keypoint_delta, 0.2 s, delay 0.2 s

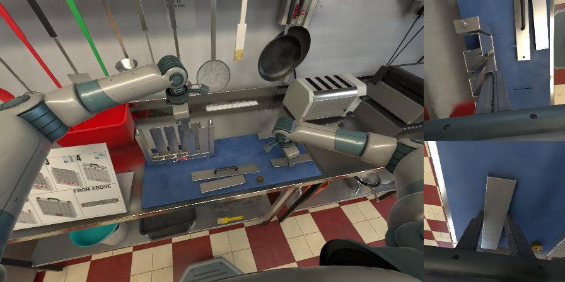R 370 679 466, 40 92 7, -19 0 98, 41. L -100 485 473, 4 100 9, 19 8 -98, 1. Base. Head -12 49. Camera 709, 0 75 66, 100 0 0

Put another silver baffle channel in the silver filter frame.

R500500500497501510501501491 L510502527490499483492503474 B500500500 E501500
